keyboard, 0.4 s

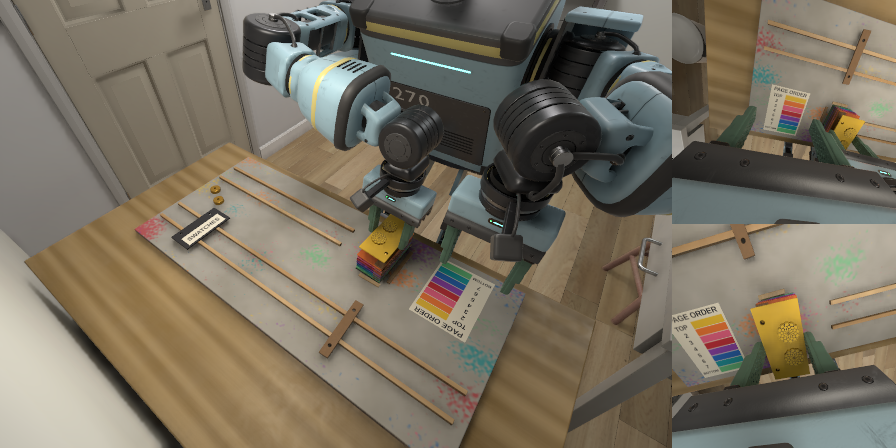R 90 470 431, -5 100 4, -79 -6 61, 54. L 184 377 281, -1 100 0, -80 -1 59, 75. Base. Camera 561, -1 72 70, 100 2 0

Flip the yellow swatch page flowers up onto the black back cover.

R> f9 w1 x5
